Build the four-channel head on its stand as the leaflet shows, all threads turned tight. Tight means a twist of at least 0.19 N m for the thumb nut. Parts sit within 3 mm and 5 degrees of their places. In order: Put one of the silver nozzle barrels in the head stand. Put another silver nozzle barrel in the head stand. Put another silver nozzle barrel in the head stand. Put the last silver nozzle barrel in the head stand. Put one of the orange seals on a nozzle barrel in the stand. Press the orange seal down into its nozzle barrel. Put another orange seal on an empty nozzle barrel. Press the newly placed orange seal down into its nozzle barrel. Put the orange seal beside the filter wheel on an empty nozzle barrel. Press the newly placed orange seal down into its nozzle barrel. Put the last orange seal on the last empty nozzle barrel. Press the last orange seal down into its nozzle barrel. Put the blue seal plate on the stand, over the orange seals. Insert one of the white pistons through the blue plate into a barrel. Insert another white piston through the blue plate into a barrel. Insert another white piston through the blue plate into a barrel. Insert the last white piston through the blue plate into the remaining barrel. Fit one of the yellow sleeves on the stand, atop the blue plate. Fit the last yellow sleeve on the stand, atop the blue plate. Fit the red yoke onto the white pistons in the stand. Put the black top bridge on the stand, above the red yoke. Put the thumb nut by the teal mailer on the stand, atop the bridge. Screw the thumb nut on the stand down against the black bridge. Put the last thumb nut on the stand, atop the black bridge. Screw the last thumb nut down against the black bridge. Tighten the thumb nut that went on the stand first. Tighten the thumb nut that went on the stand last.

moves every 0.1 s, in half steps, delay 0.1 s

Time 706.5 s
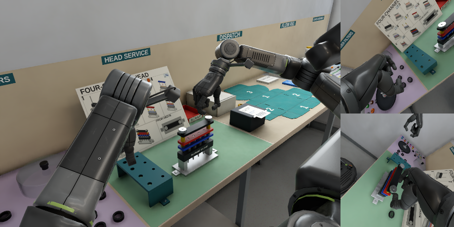C524 R531588444500600500424500435022t517521607i516573609m506544575r490540566l479539560e621561457 L471581372500600500551500414016t517475606i517431607m506457574r490459566l478461560e466562279

Rt500473516i503526514m498539547r498529551l499509538
Rt499474508i504520506m498559537r498555549l493541547
Rt498483501i504510501m500551518r499563527l491562529
Rt498492498i502506499m500524502r500535507l494552506
Rm500509499r500516498
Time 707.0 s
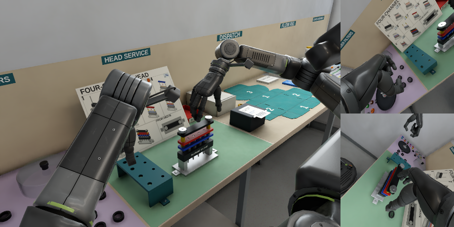C524 R531588444500600500424500435096t517490624i520603625m504601626r488596624l472585609e621561457 L471581372500600500551500414016t517475606i517431607m506457574r490459566l478461560e466562279

Rr500507498l501509496
R501502498t499506501i500492501m500495500r499499498l501484504
R501508496t499512501i500488501m500488500r500491499l501477505
R501512496t500515501i500488500m500488500r500488500l500497502
R501514496t500512500i500489500m500488500r500487500l500503500
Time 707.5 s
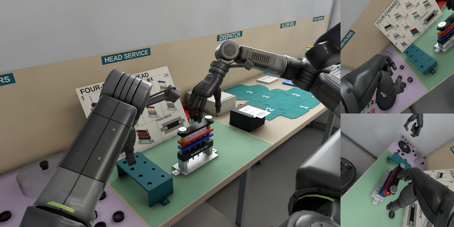C524 R530589444500600500424500435084t515497624i521595626m504596625r488597621l472582609e621561457 L471581372500600500551500414016t517475606i517431607m506457574r490459566l478461560e466562279

R501510496t500512500i500488500m500488500r500487500l500500499
Rt500513500i500487500m500488500r500488500l500488500
Rt500512500i500488500m500488500r500488500l500488500
Rt500511500i500490500m500489500r500490500l500494500
Rt500502500i500495500m500495500r500495500l500496500
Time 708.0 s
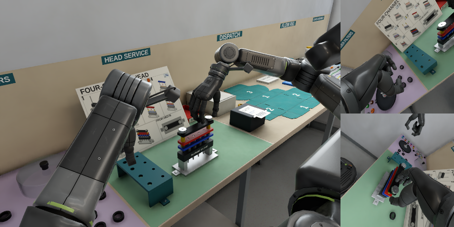C524 R530591443500600500424500435047t515516624i521577625m504578625r488578621l472577609e621562457 L471581372500600500551500414016t517475606i517431607m506457574r490459566l478461560e466562279

Rt500502500i500497500m500496500r500497500
Rt500499500m500499500l500499500
Rt500509498i500495499m500497499r500494500l500495500
Rt501520496i500489498m500495499r500494500
Rt503531491i500483496m500491498r500494500l500495500
Rt503529490i500484496m500491498l501497500
